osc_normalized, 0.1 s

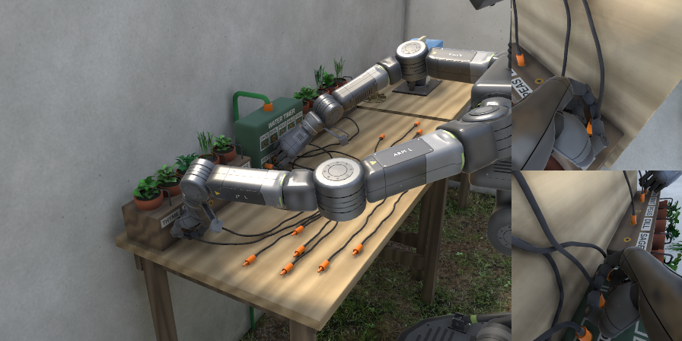R 646 49 830, 67 -5 -74, -3 100 -9, 0, tips 21 35 105, 21 54 107, 6 44 66, -10 40 59, -21 39 54. L 646 523 834, 66 33 -67, 7 86 50, 0, tips 20 -38 103, 22 -53 106, 7 -43 67, -9 -40 59, -21 -40 53. Base. Camera -137 1270 1524, 52 -73 -44, -83 -56 -6

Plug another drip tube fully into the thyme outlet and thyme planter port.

[0.000, 0.000, 0.000, 0.000, 0.000, 0.000, 1.00, 0.000, 0.000, 0.000, 0.000, 0.000, 0.000, 0.000, 0.003, -0.006, 0.000, 0.000, 0.000, -0.002, 0.003, -0.006, 0.000, 0.000, 0.000, 0.000, 0.000, 0.000, 1.00, 0.000, 0.000, 0.000, 0.000, 0.000, 0.000, 0.000, 0.000, 0.000, 0.000, 0.000, 0.000, 0.000, 0.000, 0.000, 0.000, 0.000, 0.000]
